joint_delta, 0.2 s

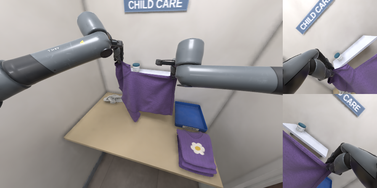R joints 104 85 -86 131 55 -80 91, 587 -206 434, 31 -11 -94, 90 -30 33, 0, tips 15 41 124, 24 50 125, 6 51 126, -13 48 121. L joints 91 60 -62 101 62 -65 48, 685 75 493, 34 -3 -94, -89 31 -33, 0, tips 16 -40 124, 24 -53 126, 6 -48 125, -13 -48 121. Torso joints 685. Base. Head -4 36. Camera 137 -6 655, 81 -6 -59, -7 -100 0

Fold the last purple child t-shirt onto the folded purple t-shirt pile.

R494488462474475536510500t508541476i498475487m500484491r499500500 L488471484466480521497500t507458476i498528486m500513492r500500500 T499 B500500500 E501501
